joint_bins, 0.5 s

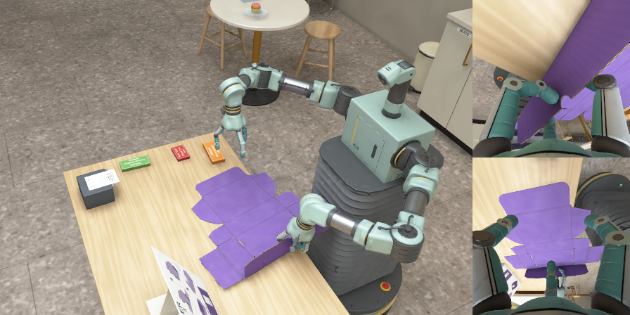R joints 97 46 -78 90 -121 124 34, 525 -250 971, 0 17 -99, -87 49 9, 115, tips 0 -65 147, 57 33 147, -57 33 146. L joints 95 44 -98 106 -109 86 17, 493 166 842, 4 -22 -98, 94 -32 11, 20, tips 0 24 136, -2 1 112, -22 -18 144. Torso joints 256. Base. Camera 1147 953 2127, -35 -66 -67, -90 43 4

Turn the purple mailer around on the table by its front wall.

128 128 128 128 128 128 128 207 128 128 128 128 128 128 128 128 128 131 112 122 101 140 134 66 38 128 128 128 128 128 128 128 128 128 128 128 128 128
